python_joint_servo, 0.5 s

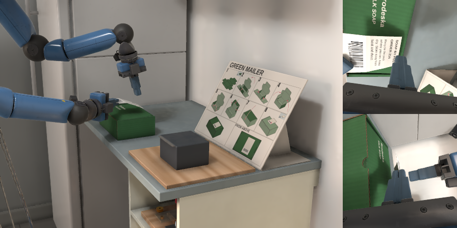R joints -11 -13 87 -69 32 157, 496 -25 966, 76 64 -5, 7 0 100, 0. L joints -26 27 79 -6 -94 -65, 595 -8 991, 22 0 -97, 97 0 22, 0. Torso joints 798. Base. Camera 21 -1518 1350, 41 87 -27, 90 -43 0
right.servo_j([-0.189, -0.228, 1.524, -1.211, 0.551, 2.742])
right.gripper.move(0.000)
left.servo_j([-0.448, 0.477, 1.374, -0.096, -1.646, -1.137])
left.gripper.move(0.000)
torso.move(0.798)
base.move(0.000, 0.000, 0.000)

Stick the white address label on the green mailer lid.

right.servo_j([-0.186, -0.200, 1.455, -1.239, 0.548, 2.766])
left.servo_j([-0.447, 0.479, 1.346, -0.096, -1.625, -1.136])
